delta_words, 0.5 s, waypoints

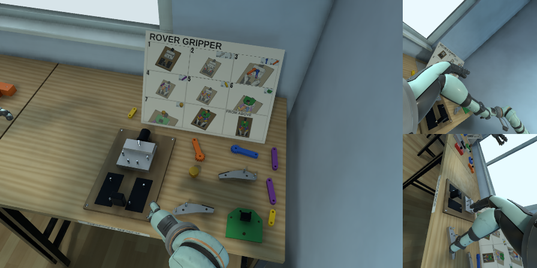R -47 635 249, 9 94 32, -70 -16 69, 81, tips 13 -10 103, 18 89 104, 3 89 105. L -407 466 371, 85 -14 -51, -51 4 -86, 81, tips 13 10 103, 18 -89 104, 3 -89 105. Base. Camera 785, 3 78 63, 100 -4 0

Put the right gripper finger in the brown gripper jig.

R right 0 tipaway 0t500500500i500500500 L right 1 up 1 tipaway 0 B500500500
